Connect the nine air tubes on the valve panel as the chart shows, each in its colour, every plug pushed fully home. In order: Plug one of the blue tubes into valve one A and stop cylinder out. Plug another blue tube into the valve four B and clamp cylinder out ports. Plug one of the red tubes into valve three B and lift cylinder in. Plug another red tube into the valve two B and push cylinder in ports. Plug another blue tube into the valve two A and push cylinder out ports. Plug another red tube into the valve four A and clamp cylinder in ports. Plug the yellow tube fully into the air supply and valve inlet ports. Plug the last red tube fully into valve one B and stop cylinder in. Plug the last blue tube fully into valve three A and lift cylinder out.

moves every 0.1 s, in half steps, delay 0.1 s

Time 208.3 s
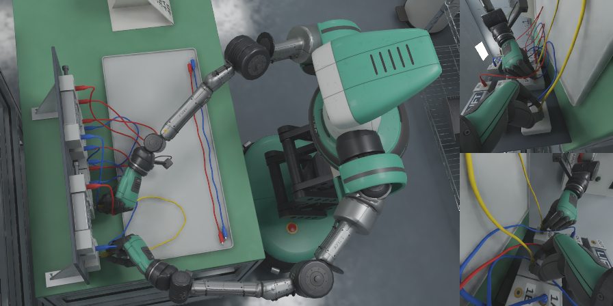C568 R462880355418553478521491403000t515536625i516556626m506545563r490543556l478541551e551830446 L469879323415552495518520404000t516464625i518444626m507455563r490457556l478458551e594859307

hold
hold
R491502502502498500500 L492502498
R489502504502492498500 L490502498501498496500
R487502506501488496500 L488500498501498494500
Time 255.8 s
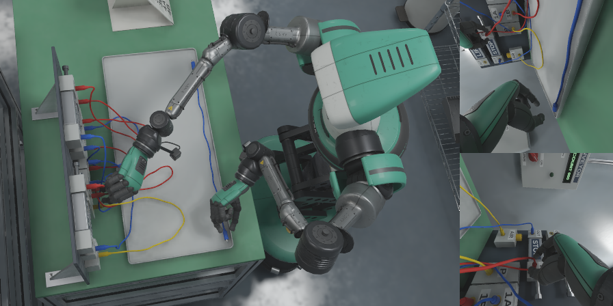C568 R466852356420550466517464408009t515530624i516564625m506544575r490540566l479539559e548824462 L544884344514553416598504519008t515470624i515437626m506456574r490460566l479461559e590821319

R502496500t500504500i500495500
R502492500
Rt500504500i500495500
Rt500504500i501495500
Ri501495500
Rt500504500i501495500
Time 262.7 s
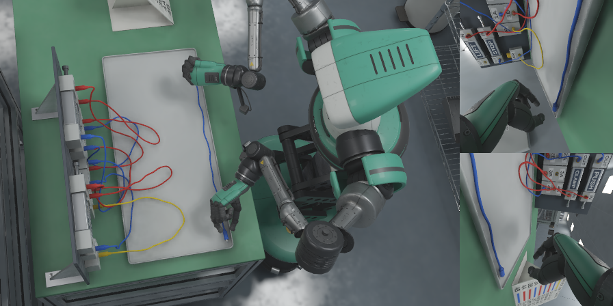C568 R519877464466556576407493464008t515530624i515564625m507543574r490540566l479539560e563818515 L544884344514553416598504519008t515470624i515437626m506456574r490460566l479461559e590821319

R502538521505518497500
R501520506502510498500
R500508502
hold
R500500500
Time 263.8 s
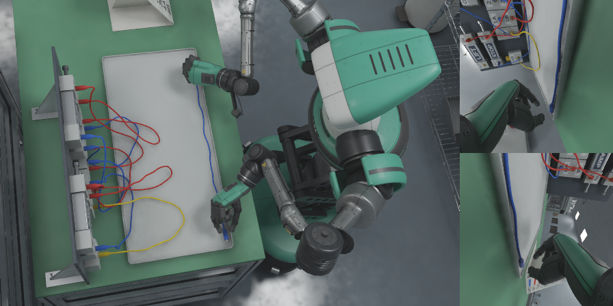C568 R521888471476554581403495475008t515530624i515564625m507543574r490540566l479539560e559822513 L545887344508553415599504512008t515470624i515437626m506456574r490460566l479461559e590822318

R502526500500496500500 L502526500500506500500
R500518500 L500518500e493500505
R498516500e494500489 L496512501
R496514501t506500500e495500493 L494510501
R495512503t509500501 L496510499t504500501
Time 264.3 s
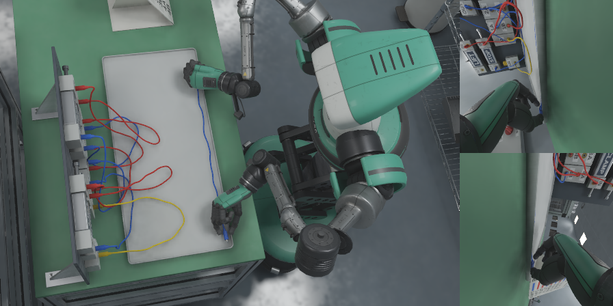C568 R521893470473553580404496471008t508531624i515564625m507543574r490540566l479539560e558824512 L545893344504553415600504507008t512470624i515437626m506456574r490460566l479461559e589823318

R495512503t511500501 L496510499
Rt514501501 Lt508499501
Rt516501501 Lt509499501
Rt517501501 Lt511499501
Rt519501501 Lt512499500
Rt520502500 Lt513499500
R497508504t522502500 L496504497t514499500
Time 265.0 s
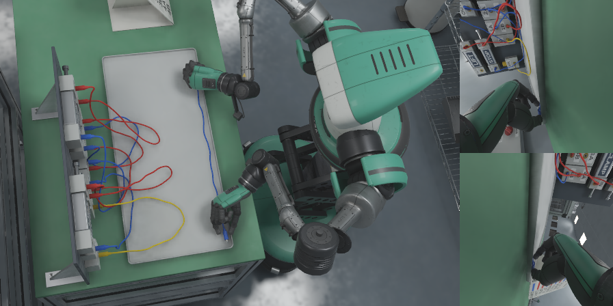C568 R521894470474553581404496471009t507530624i515564625m507543574r490540566l479539560e557824511 L544894345504553415600504507009t510470624i515437626m506456574r490460566l479461559e588824319

R497506504t523502500 L496504497
R497506504t524503500 L496504497t515498500
Rt524503499
Rt524503499 Lt515497500
Rt524503499
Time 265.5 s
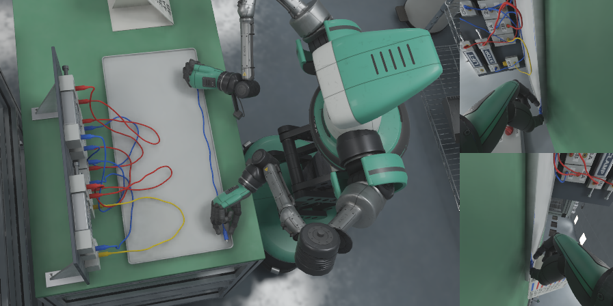C568 R521893471474553581404496471009t511530624i515564625m507543574r490540566l479539560e558824512 L544893345504553415600504507009t513471624i515437626m506456574r490460566l479461559e589823318

Rt515505500i500498500 Lt509498500i500504500
Rt507506500i500496500 Lt504499500i501506500
Rt505506500 Lt503499500i501506500
Rt505507500i500496500 Lt503499500i501506500
Rt507507500i501496500 Lt504499500i500506500
Rt506506500i500496500 Li501506499
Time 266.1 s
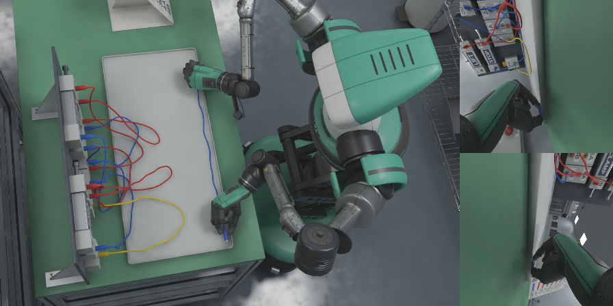C568 R521894470474553580404496471003t509534624i516560625m507543574r490540566l479539560e558824512 L544893345504553415600504507006t510471624i516443626m506456574r490460566l479461559e588824318

Rt504502499i500498499 Lt505493499i500504498r500499500
Rt504507498i501493498m500500499r500501498l500501498 Lt506489498i501507497m500500497r500499498l500499498
Rt505511496i502489495m500500497r500500497l501500497 Lt506484496i501509495r500500497l500500497
Rt504512496i502488495r500500497l501500497 L498504498t506485496m500500497r500500497l501500497
Ri502488496m500500497r500500497l501500497 Lt506485496i501508497m500500497r500500497l501500498
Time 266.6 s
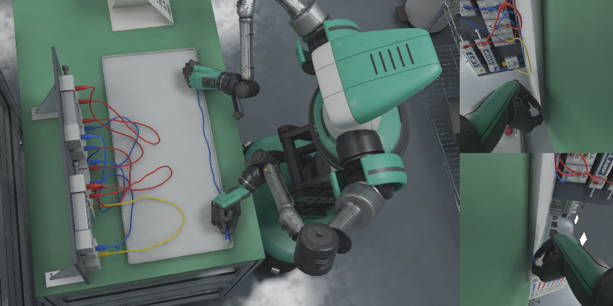C568 R521894471473554580404496471000t511537624i516558625m507543573r490540565l479539558e558824512 L544893345504553415600504507001t510470624i517451624m506456572r490460564l479461558e589824318

Rm500500497r500500497 Lm500500497r500500497l501499498
R498500500t504511497m500500497r500500497l500500498 Lm500500497r500500497l500500498
Rm500500497r500500497l500500498 Lm500500497r500500497l500500498
R498502500
R500502500t503508498i501492497m500500497r500501497l500501498 Lm500500497r500499498l500499498
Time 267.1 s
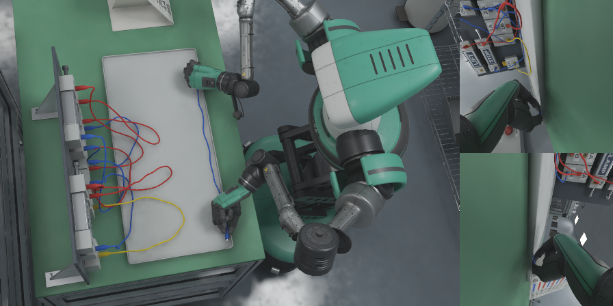C568 R521894471474554580404496471000t511537624i516557625m507544568r490540560l479539554e558824512 L544893345504553415600504507001t510469624i517451624m506456567r491460559l479460554e589824318

R500500500t504509498i502491497m500500497l500501498 L498500498
R500492500t504511497i502489496m500500497 L498494498
R500482500t504512496i502488496m500501498r500501499l500501499 L498484498m500499498r499499499l500499499
R500468500t502508497i501492497m500501498r500501499 L498468500
R500462500t502505499i500495499m500501499r500502499 L500460500t503491498r499499499l500499499
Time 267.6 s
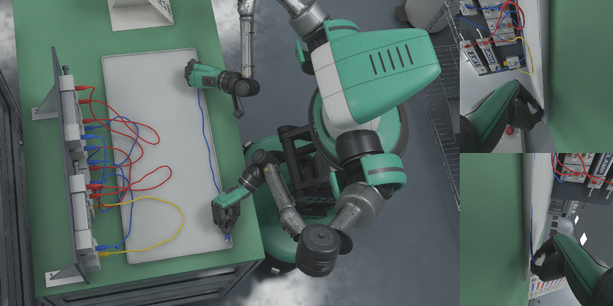C568 R521891471474554580404496471000t512537624i516557625m507544564r490541557l478541551e559823513 L544891344504553415600504507000t513463623i517453623m506456563r490459557l479459552e590823318

R500472500m500500501r500501500l500500501 L500470500t503493498i501505498r500499499
Rm500500502r500501501 L502490500t502502502i499495502m500501511r500501509l501502508
Ri501495498 Lt502499502i499497502
Lt502498501r500501508
Lt501495500
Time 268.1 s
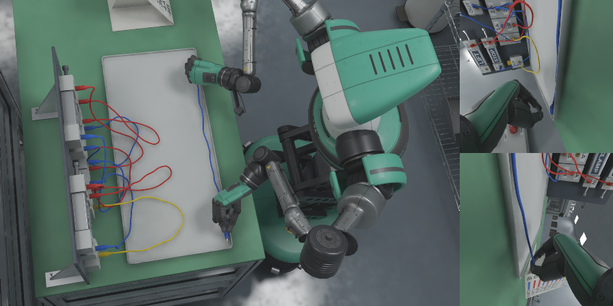C568 R521887471474554580404496471000t512536624i516558625m507545565r490543558l478541552e561822515 L544886344504553415600504507000t514463625i517449625m506456573r490460565l479461559e592821316

hold
Lt501495499i501505499
Rt501506498m500499501r500499501l501500501 L500498500t501498499i501502499
L500496500t500504499i499495500
L500494500t500507499i498488500
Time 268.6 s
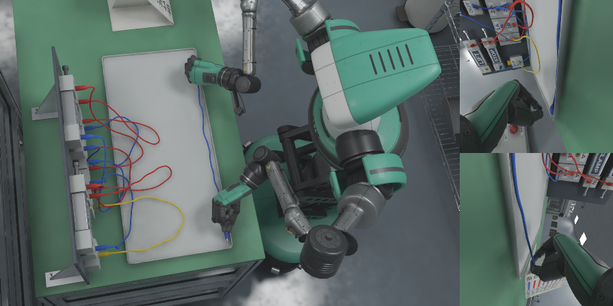C568 R521887471474554580404496471000t512537624i516558625m507544566r490542558l478541553e561822515 L544886344504553415600504507000t515462625i517451625m506456574r490460566l479461560e592821316

L502494500t500507500i498485501
Li499490499
L500496500
L500494500
L500494500
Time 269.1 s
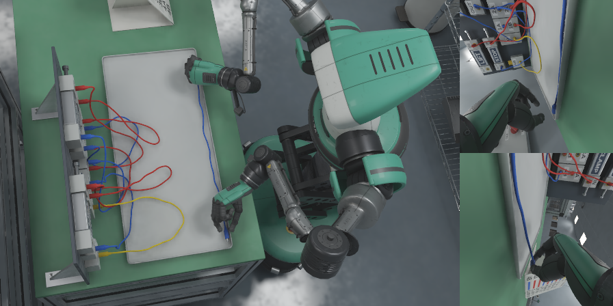C568 R521887471474554580404496471000t511537624i516558625m507544566r490542559l479541553e561822515 L544885345504553415600504507008t515469624i515437625m506456574r490460566l479461560e593820316

hold
L500498500
L500498500
L500496500
hold
hold
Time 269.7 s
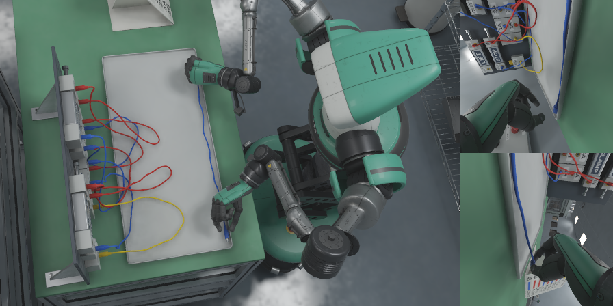C568 R521887471474554580404496471000t511537624i516558625m507544566r490542559l479541553e561822515 L544884345504553415600504507008t515470625i515437625m506456574r490460566l479461560e593820316

hold
L506516499500504500500
L508532500500508500500
L508538500500508500500
L506534499500506500500
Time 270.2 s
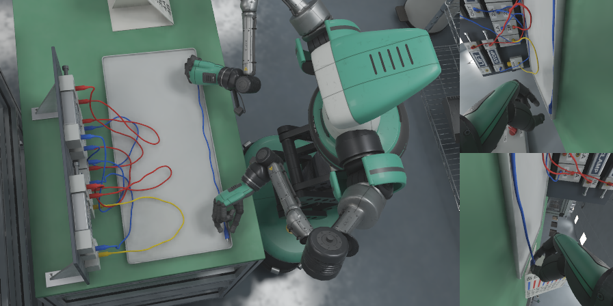C568 R521887471474554580404496471000t511537624i516558625m507544566r490542559l479541553e561822515 L545888344501553415600504503008t515470625i515437625m506456574r490460566l479461560e593821315

L504526501500504500500
L500518500
L498512500
L496510499
L496508499t503499500
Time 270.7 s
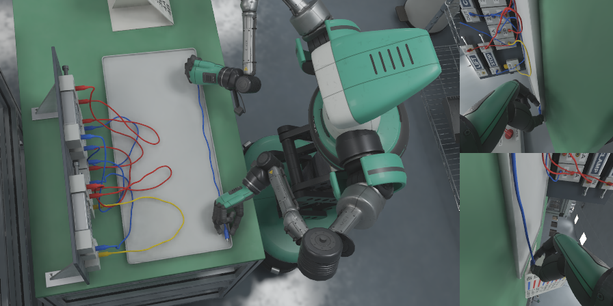C568 R521887471474554580404496471000t511537624i516558625m507544566r490542559l479541553e561822515 L545893345499553415600504501009t512471624i515437625m506456574r490460566l479461560e591824316

L496508497t505498500
Le499494504
Lt508496499
hold
R500498500 Lt504495499
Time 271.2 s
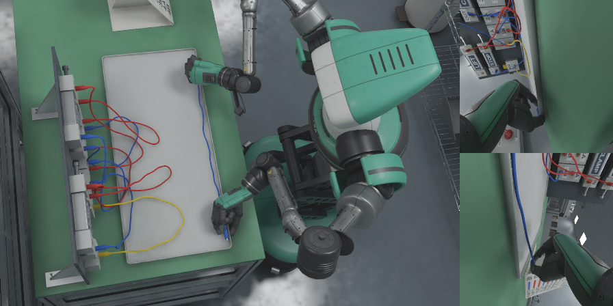C568 R521887471474554580404496471000t511537624i516558625m507544566r490542559l479541553e561822515 L545894344499553415600504501011t515473625i515437625m506456574r490460566l479461560e590824317

Lt501495499
Lt500492498i501505499m500500499r500500499l500500499
Lt500487497i502510497m500500497r500500497l500500497
Lt500485496i502512496
Lm500500497r500500497l501500497
Li501507498m500500497r500500497l501499498
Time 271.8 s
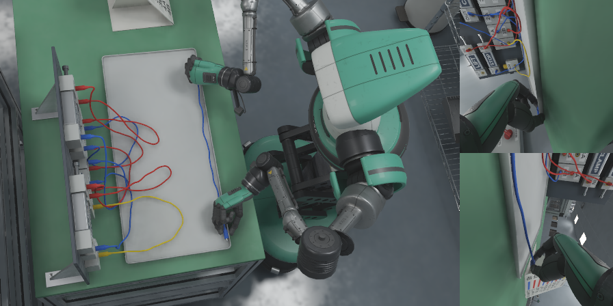C568 R521887471474554580404496471000t511537624i516558625m507544566r490542559l479541553e561822515 L545894344499553415600504501004t516469624i516442624m507456571r490460564l479460557e590824316

Lm500500497l501499498
Lm500500497r500500497l500500498
Lm500500497l500500498
Lm500500497r500499497l500500498
hold
L498496500m500500497r500499498l500499498
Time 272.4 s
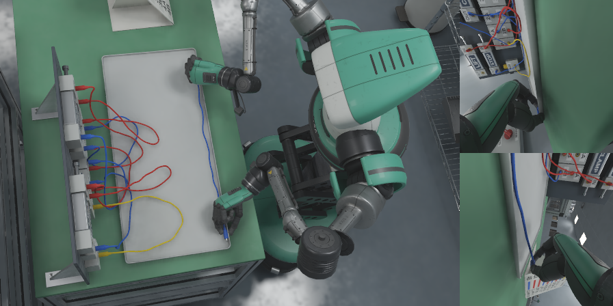C568 R521887471474554580404496471000t511537624i516558625m507544566r490542559l479541553e561822515 L545894344499553415600504501004t516468624i516442624m507456566r490459558l479460553e590824316

L498486500
L498470500
L500454502t499489497i501508498m500499499r499499499l500499499
L502460502t500496499i500503499
L502480500t500497499i500503499r500499499
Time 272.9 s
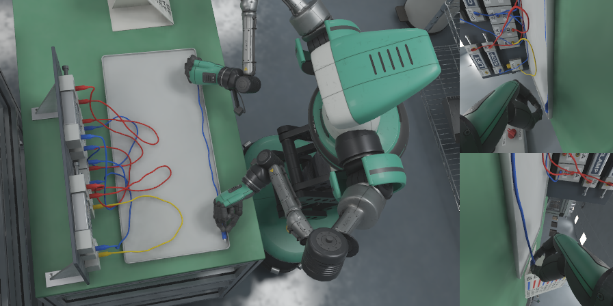C568 R521887471474554580404496471000t511537624i516558625m507544566r490542559l479541553e561822515 L545888344499553415600504501000t516459621i517447623m507455563r490458557l478458551e593822315

Lt499506503i499494503m499502512r500502510l501503509
Lt499503503i499496503
Lt500501502i500498502r500501508
Lt500496501i500504501l500500502
L500498500t500506500i499494500
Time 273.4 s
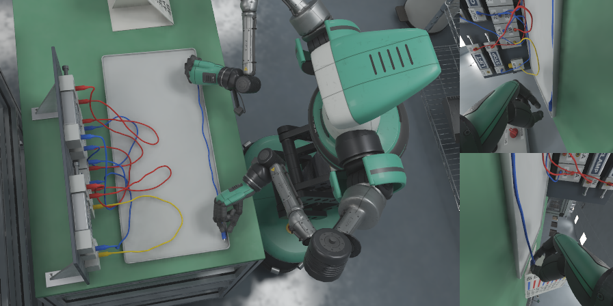C568 R521887471474554580404496471000t511537624i516558625m507544566r490542559l479541553e561822515 L545886344499553415600504501000t515462624i516443626m506457574r490460566l479461560e594821315

L500496500t500508500
L500494500
hold
L502496500
L500494500
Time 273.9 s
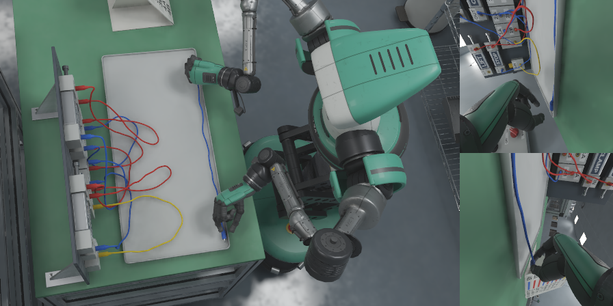C568 R521887471474554580404496471000t511537624i516558625m507544566r490542559l479541553e561822515 L545886344499553415600504501007t515469624i515438625m506457575r490460566l479461560e595821314

L500494500
L500494500
L500494500
hold
L500496500
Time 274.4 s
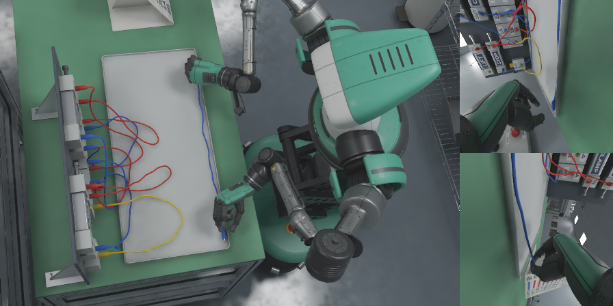C568 R521887471474554580404496471000t511537624i516558625m507544566r490542559l479541553e561822515 L545884344499553415600504501007t515469624i515438625m506457575r490460566l479461560e595820314

hold
hold
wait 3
L500514502500508500500
L500530502500514500500
L500536502500512500500
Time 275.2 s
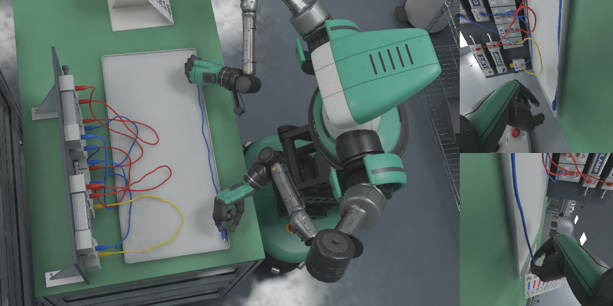C568 R521887471474554580404496471000t511537624i516558625m507544566r490542559l479541553e561822515 L544885345497553415600504499007t515469624i515438625m506457575r490460566l479461560e596820314

L498534500500508500500
L498526500500506500500
L498518500
L498512500
L496510501
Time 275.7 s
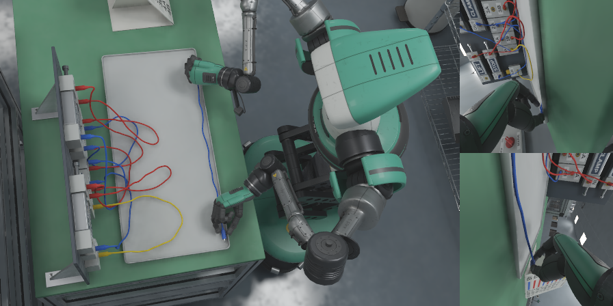C568 R521887471474554580404496471000t511537624i516558625m507544566r490542559l479541553e561822515 L544893345491553416600504492007t514470624i515438625m506457575r490460566l479461560e594824313

L496508499
L498508498t505499500e497496506
L498506498t506498500e497498506
Lt507497500
Lt508496500
